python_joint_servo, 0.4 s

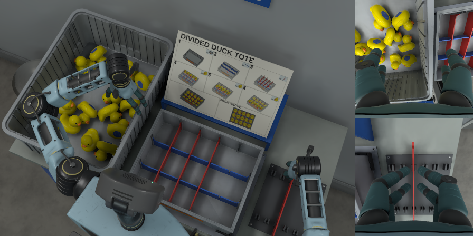R joints 85 66 -92 95 -97 72 -68, 532 -342 110, 21 3 -98, 15 -99 0, 12, tips 18 -14 131, 19 14 131, -19 14 131, -19 -14 131. L joints 70 65 -48 116 93 -115 138, 410 290 255, 0 0 -100, 0 -100 0, 112, tips 19 66 131, 19 -66 131, -19 -66 131, -19 66 131. Torso joints 594. Base. Camera -103 -261 1699, 34 23 -91, 53 -85 -1
right.servo_j([1.482, 1.148, -1.609, 1.663, -1.698, 1.256, -1.182])
right.gripper.move(0.012)
right.move_thumb(0.018, -0.014, 0.131)
right.move_index(0.019, 0.014, 0.131)
right.move_middle(-0.019, 0.014, 0.131)
right.move_ring(-0.019, -0.014, 0.131)
left.servo_j([1.219, 1.140, -0.838, 2.021, 1.617, -2.001, 2.408])
left.gripper.move(0.112)
left.move_thumb(0.019, 0.066, 0.131)
left.move_index(0.019, -0.066, 0.131)
left.move_middle(-0.019, -0.066, 0.131)
left.move_ring(-0.019, 0.066, 0.131)
torso.move(0.594)
base.move(0.000, 0.000, 0.000)

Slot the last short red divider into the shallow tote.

right.servo_j([1.455, 1.208, -1.630, 1.743, -1.678, 1.324, -1.169])
